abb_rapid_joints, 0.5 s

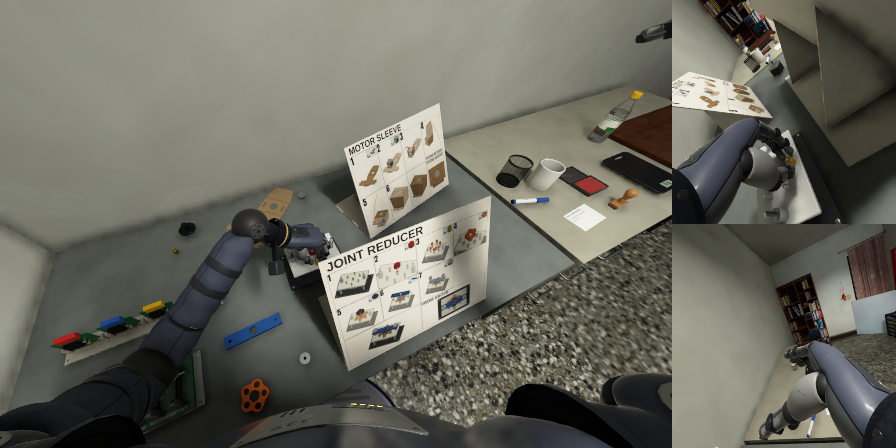R joints 46 86 -5 131 35 -93 119, 470 -467 584, 91 -5 -40, 8 -95 31, 96, tips 15 -12 123, 21 106 124, 4 106 125, -13 107 122, -28 104 102. L joints 21 19 -31 106 51 -77 -29, 459 30 80, 0 -9 -100, -35 93 -8, 11, tips 15 -34 124, 24 -61 126, 6 -59 125, -10 -43 56, -22 -42 51. Torso joints 672. Base. Camera 126 -5 654, 62 -4 -79, -6 -100 0
T_ROB_R: MoveAbsJ [46.2,86.3,-5.3,131.3,35.0,-93.3,119.1], vmax, fine, tool0;
T_ROB_R: g_MoveTo 96.0;
T_ROB_R: Set_thumb [14.9,-12.0,123.1];
T_ROB_R: Set_index [21.1,105.7,124.2];
T_ROB_R: Set_middle [3.9,106.3,125.3];
T_ROB_R: Set_ring [-12.5,106.7,121.6];
T_ROB_R: Set_little [-28.2,104.4,102.2];
T_ROB_L: MoveAbsJ [20.9,18.8,-31.4,106.1,51.1,-77.2,-28.9], vmax, fine, tool0;
T_ROB_L: g_MoveTo 11.1;
T_ROB_L: Set_thumb [15.0,-34.1,124.1];
T_ROB_L: Set_index [24.1,-60.9,125.5];
T_ROB_L: Set_middle [6.4,-59.5,125.1];
T_ROB_L: Set_ring [-10.0,-43.2,55.6];
T_ROB_L: Set_little [-21.8,-41.6,50.8];
Set_torso [671.7];
Set_base [0.0,0.0,0.0];

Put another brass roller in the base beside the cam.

T_ROB_R: MoveAbsJ [46.5,86.1,-5.3,131.4,35.0,-93.5,118.9], vmax, fine, tool0;
T_ROB_L: MoveAbsJ [16.9,24.9,-18.5,113.8,59.8,-76.1,-28.3], vmax, fine, tool0;
T_ROB_L: g_MoveTo 34.8;
T_ROB_L: Set_thumb [15.0,-22.1,124.1];
T_ROB_L: Set_index [24.1,-71.9,125.5];
T_ROB_L: Set_middle [6.5,-72.5,125.0];
T_ROB_L: Set_ring [-9.9,-42.3,63.7];
T_ROB_L: Set_little [-20.9,-39.4,55.9];
